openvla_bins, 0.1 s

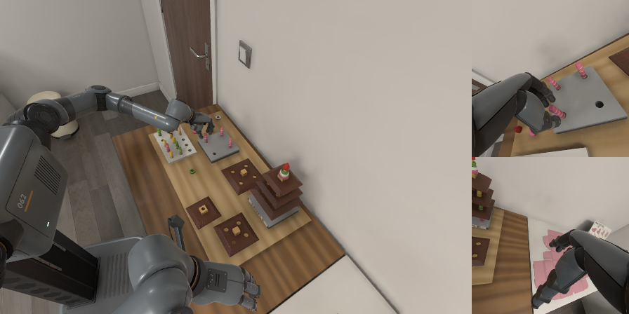R -23 282 505, -5 64 76, 100 8 0, 96, tips 17 -13 122, 29 106 123, 6 107 125, -18 107 121. L -145 -110 1090, -1 64 77, -70 55 -46, 29, tips 17 -24 124, 26 -70 125, 6 -69 124, -13 -41 66. Base. Camera 1664, 5 -64 -77

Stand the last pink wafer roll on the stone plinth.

128 128 128 128 128 128 255 128 128 128 128 128 128 128 128 128 128 128 128 128 128 127 128 128 128 78 128 128 128 128 128 128 128 128 128 128 128 128 128 128 128
